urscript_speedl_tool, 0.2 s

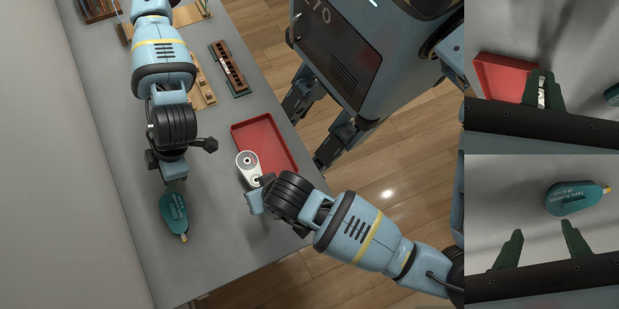R -152 749 273, -24 96 -11, 39 -1 -92, 58. L 76 788 241, -13 94 30, -93 -1 -38, 9. Base. Camera 856, 0 92 40, 100 0 0

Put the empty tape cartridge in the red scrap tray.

speedl(in_tool([0.001, -0.141, -0.095, 0.00, 0.00, 0.00]), a=5) # right
rq_move(121) # right
speedl(in_tool([-0.150, -0.137, 0.074, 0.00, -0.01, 0.03]), a=5) # left
rq_move(254) # left
set_base([0.000, 0.000, 0.00])
